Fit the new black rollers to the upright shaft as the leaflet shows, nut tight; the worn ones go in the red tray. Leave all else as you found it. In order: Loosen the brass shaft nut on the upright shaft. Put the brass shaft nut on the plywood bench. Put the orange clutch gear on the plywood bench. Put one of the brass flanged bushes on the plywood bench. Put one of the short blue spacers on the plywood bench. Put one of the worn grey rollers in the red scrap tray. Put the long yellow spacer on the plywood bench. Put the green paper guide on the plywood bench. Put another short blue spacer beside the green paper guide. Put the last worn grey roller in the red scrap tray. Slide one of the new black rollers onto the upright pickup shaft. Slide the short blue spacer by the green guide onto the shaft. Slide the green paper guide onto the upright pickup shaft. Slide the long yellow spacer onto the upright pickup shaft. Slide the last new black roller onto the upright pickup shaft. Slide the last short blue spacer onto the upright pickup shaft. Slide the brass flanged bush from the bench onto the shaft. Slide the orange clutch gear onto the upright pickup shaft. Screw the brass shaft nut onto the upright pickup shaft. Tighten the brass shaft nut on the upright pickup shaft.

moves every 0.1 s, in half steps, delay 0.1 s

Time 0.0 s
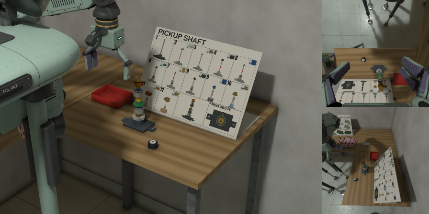C529 R464673607500600500418500557120e384645635

hold
B505500500
B518500500
B530500500
B533500500
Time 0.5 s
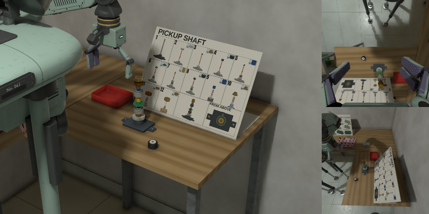C529 R467673613500600500418500557120e388645640

B523500500
hold
hold
hold
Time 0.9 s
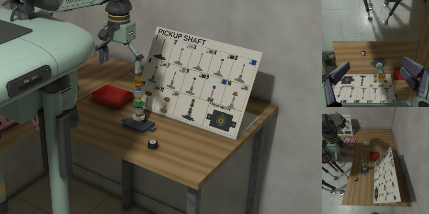C529 R471673618500600500418500557120e391645645

hold
hold
hold
R508500521500486500460
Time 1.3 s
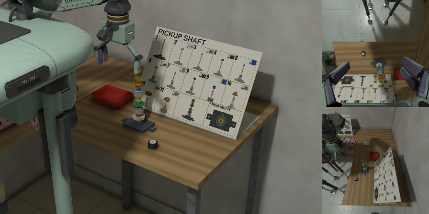C529 R471673617500600500418500557120e391645645

R518502544500472500460
R523502556500464500460
R524504558500462500460e499482488
R522506558500462500460e504490496
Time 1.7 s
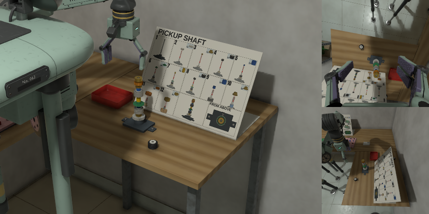C529 R475674628499600499406500535099e391642643

R522508558502462500460e515510515
R526512558502462498460e518512516
R526518558502460498465
R521524554502460500500e511504507
